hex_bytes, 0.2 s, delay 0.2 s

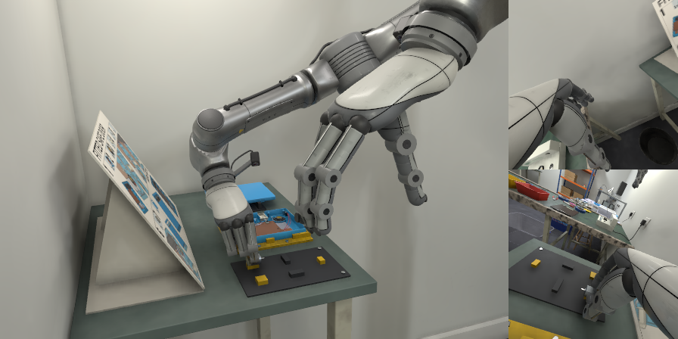R -19 389 729, 23 97 -10, 17 -14 -98, 4, tips 17 36 123, 18 65 124, 7 47 75, -11 44 68. L 100 158 406, 0 100 0, 92 0 39, 104, tips 9 10 133, 25 -112 135, 6 -113 135, -11 -113 131. Base. Camera 410, -1 29 96, 100 4 0

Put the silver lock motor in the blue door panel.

81480A7CE800800800FFF8008008008008008008008008008008017F0800800800800800800000800800800800800800800800800800800800800800800
